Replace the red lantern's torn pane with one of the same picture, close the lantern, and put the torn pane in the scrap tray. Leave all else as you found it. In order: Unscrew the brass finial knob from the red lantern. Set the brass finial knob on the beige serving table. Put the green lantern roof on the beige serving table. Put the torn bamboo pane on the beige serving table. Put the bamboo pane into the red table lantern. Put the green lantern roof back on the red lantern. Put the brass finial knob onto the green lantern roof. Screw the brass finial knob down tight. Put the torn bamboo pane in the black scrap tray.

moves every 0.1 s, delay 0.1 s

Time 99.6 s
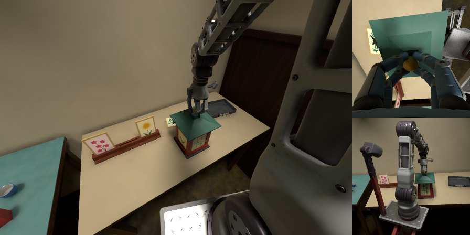C544 R525597361500600500543500410019t518482646i518517646m482516646r482484646e540476287 E491543

R500500500500449500500t500495501i500506501m500507501r500493501
R500500500500438500500t501500500i500501500m500502500r500499500
R500500500500436500500t500502500m500499500
R500500500500436500500
R500500500501435500500
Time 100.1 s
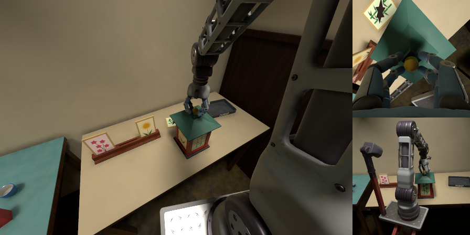C544 R525597361500600500597500476029t519478647i518522646m482523646r482478647e540476287 E491543

R500500500501435499500
R500500500500435499500
R500500500500436499500
R500500500500436500500
R500500499500435500500
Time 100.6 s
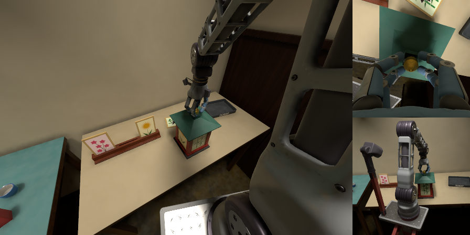C544 R525596361500600501555500584028t518478647i518522646m482522646r482478647e540476287 E491543

R500500500500435500500
R500500500500435500500
R500500500500436500500
R500500500500436499500
R500500500501435499500
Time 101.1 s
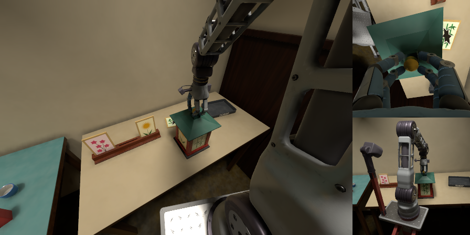C544 R525597361500600500448500586028t518478647i518522646m482522646r482478647e540476287 E491543

R500500500500435500500
R500500500500435500500
R500500501500436499500
R500500500501436499500
R500500500500435500500
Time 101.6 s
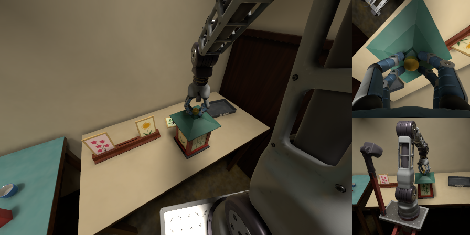C544 R525597361500600501400500491028t518478647i518522646m482522646r482478647e540476287 E491543

R500500499500435500500t500502500i500499500m500499500r500502500
R500500500500435499500t500505500i500495500m500495500r500505500
R500500500501436499500t500505500r500505500
R500500501500436500500t500505500i500495500m500495500r500505500
R500500500500440500500t500505500i500495500m500495500r500506500
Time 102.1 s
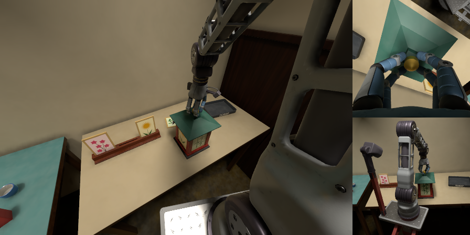C544 R525597361500600501455500411020t518483647i518518646m482518646r482482647e540476287 E491543

R500500500500460500500t500505500i500495500m500495500r500505500
Rt500505500i500495500m500495500r500506500
R500500500500497500500t500505500i500495500m500495500r500506500
Rt500501500i500498500m500495500r500506500
Rt500503498i500496498m500497498r500504498
R500501500500513500500t500508496i500489495m500490495r500511494
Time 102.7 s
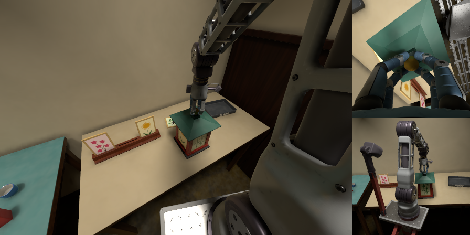C544 R525596361499600500500500400009t518488647i518513647m482512647r482489648e540476287 E491543

R500501500500535500500t500510495i500486494m500487494r500514493
R500500500500553500500t500509496i500488495r500512494
R500500500500559500500m500488495r500511495
R500500500500560500500t500509497m500488495r500512495
R500499500500561501500t500510496i500486494m500486494r500514494
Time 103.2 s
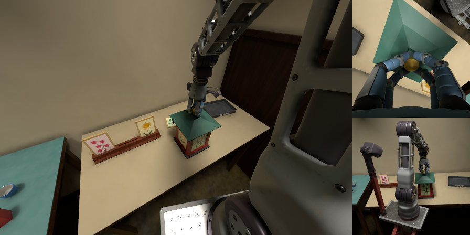C544 R526597361500600501434500425005t518490646i518511646m482511646r482490646e540476287 E491543

R500499500500561501500t500511495i500485493m500484493r500516493
R500500500500561501500t500512495i500484493r500517492
R499500500499561500500
R499499500499561501500
R499500500500561501500
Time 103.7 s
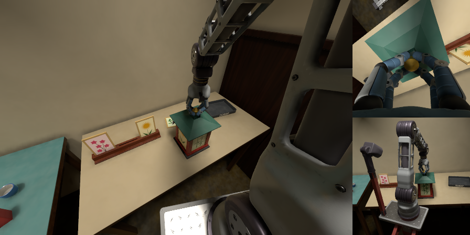C544 R525597361500600500402500520004t519490646i518511646m482510646r482491646e540476287 E491543

R500500500500561500500
R500499500500561500500
R499500500500561501500
R499500500500561501500
R499500501500560500500
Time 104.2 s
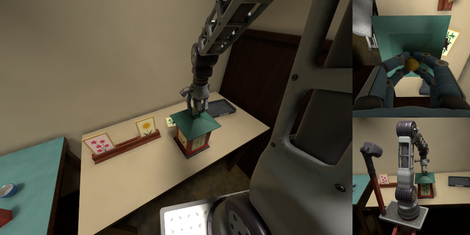C544 R526597361500600500470500595004t519491646i518511646m482510646r482491646e540476287 E491543

R499500501500560500500
R500499501500561500500
R500500501500561501500
R500500501500561501500
R499499501500561500500
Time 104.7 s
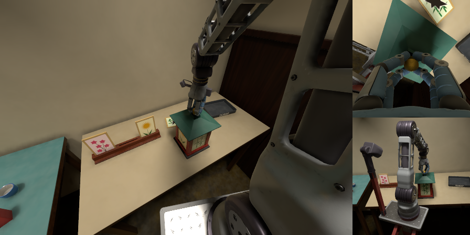C544 R526597361500600500567500574004t519491646i518511646m482510646r482491646e540476287 E491543

R500500501500561500500
R500500501500561500500
R500500501501561500500
R500500501500561500500
R500500501500560500500
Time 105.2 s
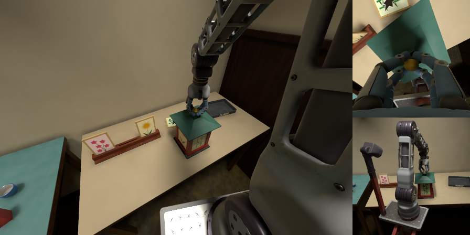C544 R525597361500600500597500477004t519491646i518511646m482510646r482491646e540476287 E491543

R500500501500561500500t499506498i500492497m500492497r500509497
R500500500500561500500t500499500i500499500m500499500r500501500
R500500500500546500500i500501500m500501500r500499500
R500500500500520500500
R500500500500488500500t500500499i500501499m500500499r500499499
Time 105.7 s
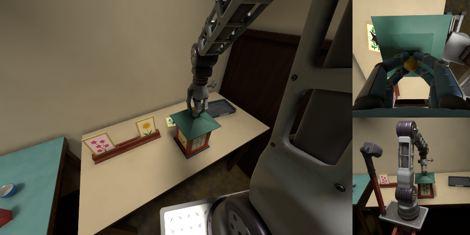C544 R525597361500600500541500409008t519489647i518512646m482512646r482489647e540476287 E491543

R500500500500459500500t500499500m500500499
R501500500500442500500t500494500i500504500m500505500r500495500
R500500500500436500500t499489500i500509500m500511500r500491500
R500500500501436500500i500511500m500513501r500489500
R500500500501435500500t499495500i500506500r500493500
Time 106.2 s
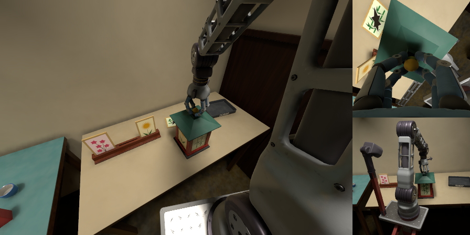C544 R525597361500600500594500465021t519481646i518519646m482518646r482483646e540476287 E491543

R501500500500435499500t500499500i500501500m500502500r500498500
R500500500500435499500m500498500
R500500500500436500500
R500500500500436500500
R500500500500435500500
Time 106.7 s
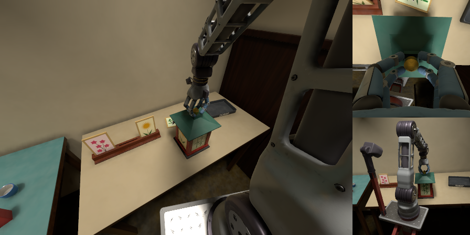C544 R525597361500600500572500569027t518479646i518522646m482522646r482478646e540476287 E491543

R500500500500435500500
R500500500501436500500
R500500500501436499500
R500500500500435499500
R500500500500435499500
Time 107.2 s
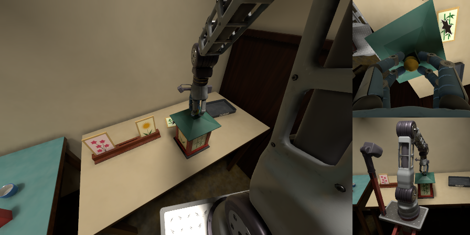C544 R525597361500600501469499595027t518479646i518522646m482521646r482479646e540476287 E491543

R500500500500435500500
R500500500500435500500
R500501501500436500500
R500500500500436499500
R500500500500435499500
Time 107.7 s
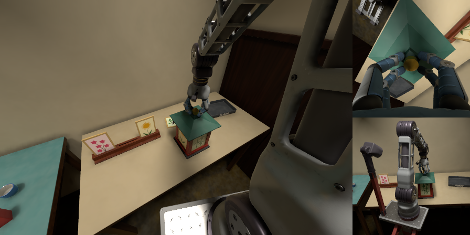C544 R525597361499600500401499513027t518479646i518522646m482521646r482479646e540476287 E491543

R500500500500435499500
R500500500500436500500t500503500i500498500m500497500r500503500
R500500499500436500500t500504500i500496500m500496500r500504500
R500500500500435500500t500504500m500496500r500505500
R500500500501435500500t500504500i500496500m500496500r500505500
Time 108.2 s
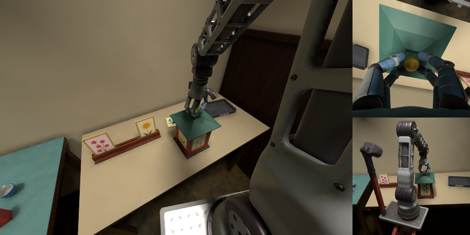C544 R525597361500600500436500423024t518481646i518521646m482520646r482480646e540476287 E491543

R500500500501449500500t500504500i500496500m500496500r500505500
R500500500500473500500t500504500i500496500m500496500r500505500
Rt500504500i500496500m500496500r500505500
R500500500500499500500t500504500i500496500m500496500r500505500
Rt500504500i500501500m500496500r500502500
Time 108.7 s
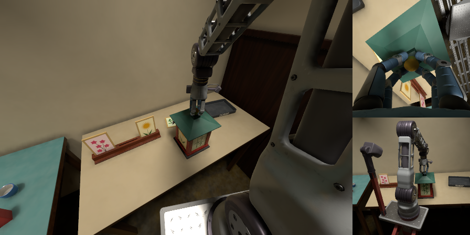C544 R525597361499600500500500400012t518487646i518515646m482514646r482487647e540476287 E491543

R500500500500504500500t500505500m500495500r500500499
R500500500500524500500t500501500i500499500m500499500r500502499
R500500500500545500500t500504498i500492498m500493497r500509497
R500500499500557500500t500509496i500485495m500487494r500516494
R500500500500560500500t500513493i500482492m500482491r500519491
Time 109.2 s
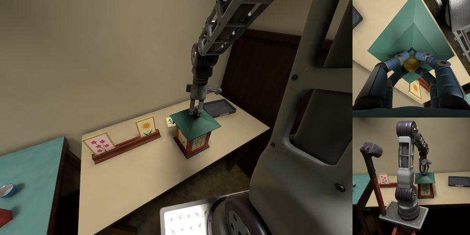C544 R525597361500600501461500408008t519489647i518513646m482511646r482490646e540476287 E491543

R500500500500561501500i500484493r500516493
R500500500500561501500
R500499500499561501500t499511495m500485493
R500499500499561500500
R500499500500561500500
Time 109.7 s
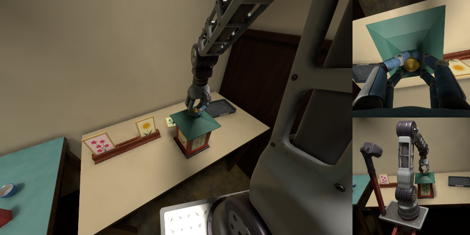C544 R525597361500600500401500489005t519491646i518512646m482509645r482491646e540476287 E491543

R500499499500561500500
R499499500500561501500
R499499500500561501500
R499499500500561501500
R499499500500561501500
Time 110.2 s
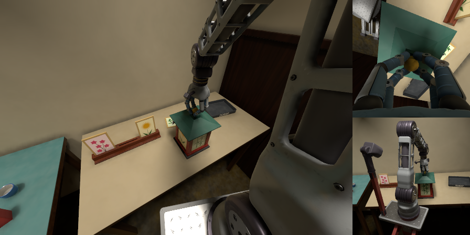C544 R526597361500600500433500574005t519490646i518512646m482508645r482491646e540476287 E491543

R499499500500561500500
R499499500500560500500
R499499500500560501500
R499499500500561501500
R499499501500561500500
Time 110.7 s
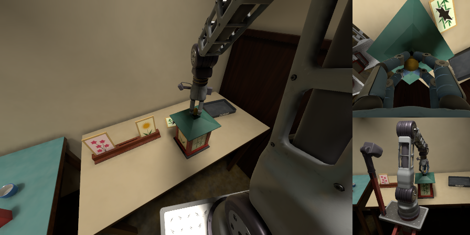C544 R526597361500600500541500591005t519491646i518512646m482508645r482492646e540476287 E491543

R499499501500561500500
R499499501500561501500
R499499501500561501500
R499499501500561500500m501486493r501513494
R500499501500561500500
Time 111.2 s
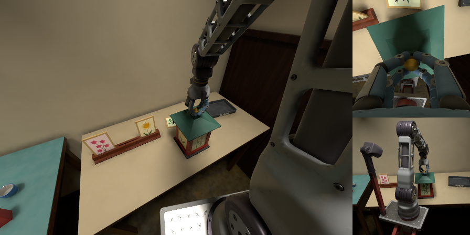C544 R525597361499600500600501509005t519491646i518512646m482508645r482492646e540476287 E491543

R500499501500561500500
R500499501500561500500t499509496i500488495m500490495r500510496
R500499501500560500500t500503499i500496499m500497499r500503499
R500499501500556500500t500499500i500501500m500501500r500499500
R500500501500534500500
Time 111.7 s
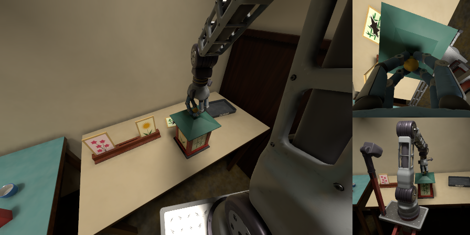C544 R525597361500600500557500418007t519490646i518513646m482509646r482492646e540476287 E491543

R501500501500505500500t500499500r500499500
R501500500500474500500i500501500m500500499
R501500500501452500500t500497500i500502500m500503500r500497500
R501500500501441500500t499492500i500506500m500509501r500491500
R500500500500439499500t499488500i500510500m500513501r500487500
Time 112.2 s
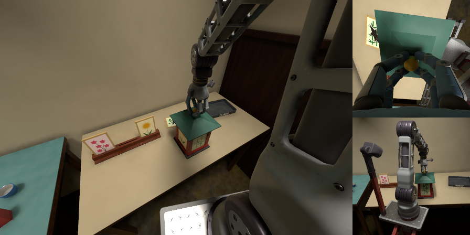C544 R525597361500600501575501434012t519488646i518516646m482511645r482488646e540476287 E491543

R500500501500439499500t499489500i500507500m500514501r500490500
R500500500500439500500t500496500i500503500m500507500r500495500
R500500500500439500500i500499500m500501500
R500500500500440500500t500502500m500498500
R500500500500440500500
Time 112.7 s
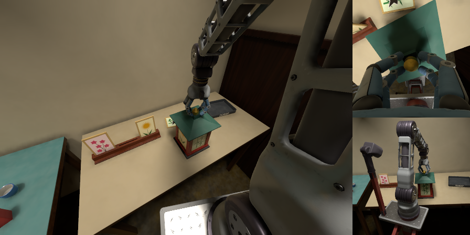C544 R525597361500600500594500533029t519478646i518522646m482523646r482478646e540476287 E491543

R500500500500440500500
R500500500501439499500
R500500500501439499500
R500500500500439500500
R500500500500439500500
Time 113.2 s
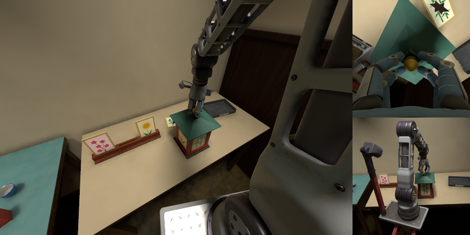C544 R525597361500600501518499598027t519478646i518522646m482522646r482478646e540476287 E491543

R500500500500440500500
R500500500500440499500
R500500501500440499500
R500500500500439500500t500501500i500499500m500499500r500501500
R500500500500439500500t500504500i500496500m500496500r500504500
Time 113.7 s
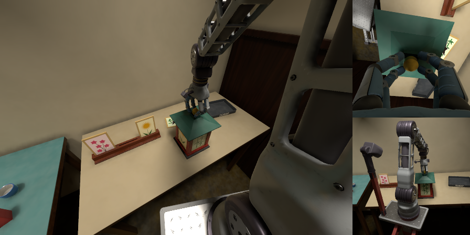C544 R525597361500600500424500565027t519478646i518522646m482522646r482478646e540476287 E491543

R500500500500439500500
R500500500500440499500t500504500i500496500m500496500r500504500
R500500500500444499500t500504500i500496500m500496500r500504500
R500500499500463500500t500504500i500496500m500496500r500504500
R500500499500484500500t500504500i500496500m500496500r500504500
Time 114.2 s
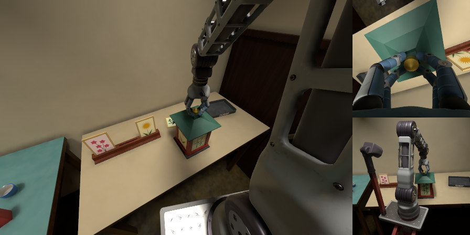C544 R525597361500600500405500470016t519484646i518517646m482517646r482483646e540476288 E491543

R500500500t500504500i500496500m500496500r500504500
Rt500504500i500496500m500496500r500504500
Rt500499500i500496500m500496500r500504500
R500500500500511500500t500499500i500500501m500495500r500504500
R500500500500530501500i500501500m500501500r500505500
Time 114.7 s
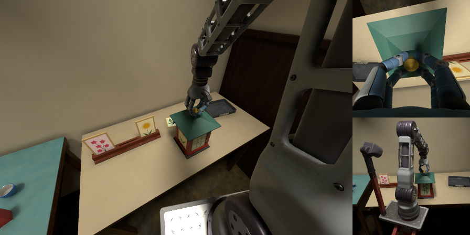C544 R525597361500600500406500465010t519487647i518512647m482512647r482488647e540476287 E491543

R500500500500545501500t500506498i500494498m500494498r500505498
R500501500500551500500t500513495i500484493m500485493r500512494
R500500500500552500500t500516493i500479490m500479490r500518490
R500500500500552500500t500514494i500480490m500481491r500518491
R500499500500552500500t499513494i500481490m500482491r500518491
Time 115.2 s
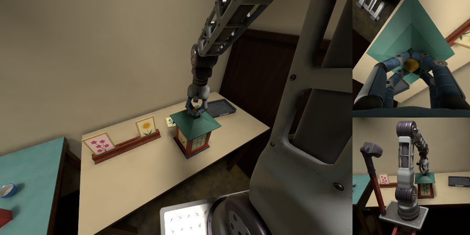C544 R525597361500600500409500542001t519491645i518509646m482507645r482493645e540476288 E491543

R500499500500552500500i500480490
R500499500500552501500t499513494m500482490r500518490
R500499500500552501500i500479489r500519490
R500499500500552501500m500481490
R500499500500552500500t499514493i500478488r500520489
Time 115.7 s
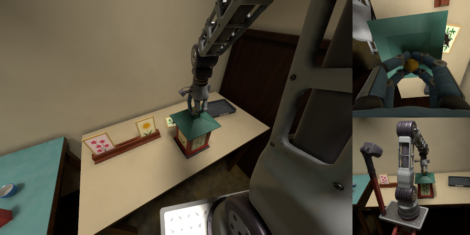C544 R526598361500600500476500597000t519492645i518508645m482506645r482493645e540476288 E491543

R499499500500552500500t499515492i500477487m500479488r500522488
R499499500500552500500t499516492i500475486m500478487r500523487
R499499500500553501500t499517491i500474485m500477486r500524486
R499499500500553501500
R499499500500552501500m500476486
